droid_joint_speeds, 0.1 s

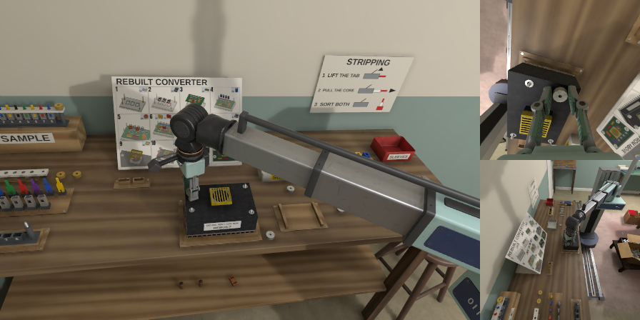R joints 35 91 181 181 0 -91 126, 723 -473 104, 0 0 -100, 33 -94 0, 29. Torso joints 660. Base. Camera 742 155 753, -18 -74 -64, -98 15 9

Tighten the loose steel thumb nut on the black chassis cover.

[0.00, 0.00, 0.000, 0.000, 0.01, 0.00, -2.19, 0.69, 0.000, 0.000, 0.000, 0.00]
